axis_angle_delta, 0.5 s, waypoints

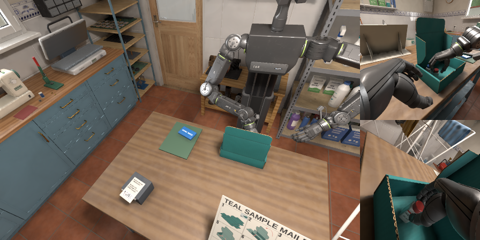R 453 17 915, 13 11 -98, 75 63 17, 34, tips 13 16 105, 18 62 105, 3 63 106, -10 63 102, -23 65 92. L 381 196 1004, -19 -65 -73, -91 40 -12, 48, tips 13 -9 104, 18 -70 106, 3 -70 105, -10 -70 102, -23 -72 92. Base. Camera 1181 -107 1832, -64 -29 -71, -33 94 -9

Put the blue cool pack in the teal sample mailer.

right position: -1.2 -2.5 4.4; rotation: 1.00 0.03 -0.05 0.1; gripper: 4.7; thumb: 0.0 -0.8 0.0; index: 0.0 0.9 0.0; middle: 0.0 0.7 0.0; ring: 0.0 0.8 0.0; little: 0.0 0.8 0.0
left position: 0.0 0.0 0.0; thumb: 0.0 0.1 0.0; middle: 0.0 0.0 0.0; ring: 0.0 0.0 0.0; little: 0.0 0.1 0.0
base: 0.0 0.0 0.0
